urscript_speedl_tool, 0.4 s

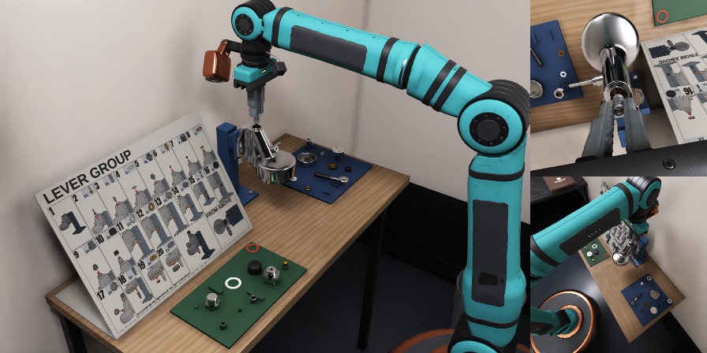R -26 599 1217, 0 100 0, -59 0 -81, 13. Base. Camera 906, 0 55 84, 100 1 0

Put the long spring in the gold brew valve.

speedl(in_tool([-0.001, -0.002, 0.024, 0.00, 0.00, 0.00]), a=5)
rq_move(254)
set_base([0.000, 0.000, 0.000])
